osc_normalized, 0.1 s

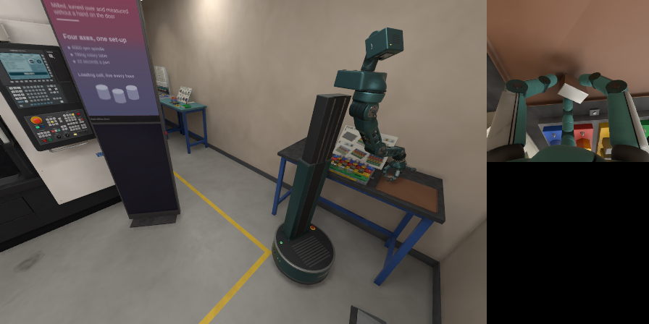R 163 555 36, 0 0 -100, -30 -95 0, 42, tips 0 -29 152, 25 15 152, -26 15 153. Base. Camera 636 -998 775, -76 41 -50, 45 89 4

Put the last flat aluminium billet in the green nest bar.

[0.000, 0.000, 0.000, 0.000, 0.000, 0.000, 0.48, 0.000, 0.022, 0.000, -0.017, -0.012, 0.000, 0.025, -0.017, -0.006, 0.000, 0.000, 0.000]
